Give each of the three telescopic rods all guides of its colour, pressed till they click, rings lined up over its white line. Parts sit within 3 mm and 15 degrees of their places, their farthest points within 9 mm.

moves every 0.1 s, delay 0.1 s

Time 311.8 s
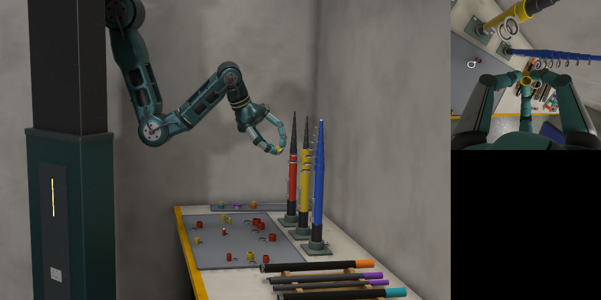C510 R534565649561572466510451414016t500484652i515508651m485508652e449557661

R516461511525535502500
R517462511525535504500
R518463512525536506500
R520465513525536508500
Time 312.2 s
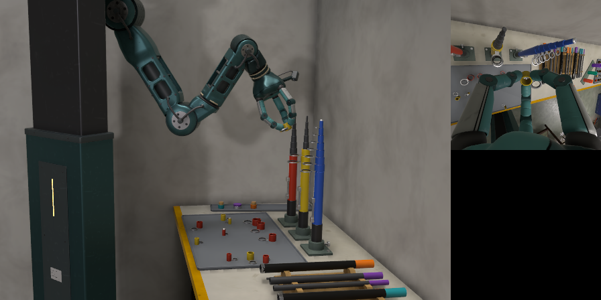C510 R541548654540586469462484409016t500484652i515508651m485508652e468548660

R523469515524536510500
R526475516523536512500
R527486516520533513500
R525497515517528512500
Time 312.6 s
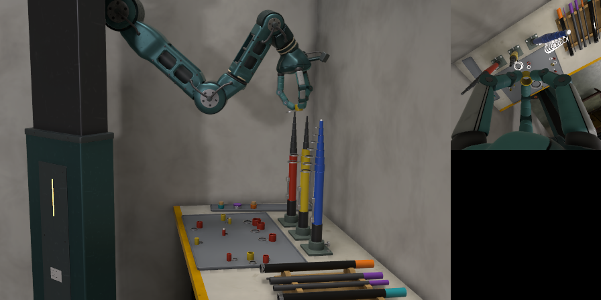C510 R551536661511599488420501439016t500484652i515508651m485508652e488533660

R516505510511518507500
R506509504505508502500
R501508501501502500500
hold
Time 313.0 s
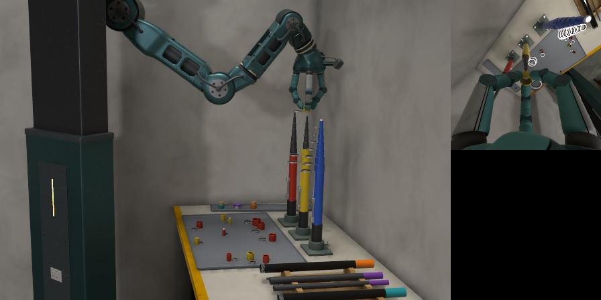C510 R557538665500600500409500459016t500484652i515508651m485508652e493526661

R499502500
hold
hold
R500500500
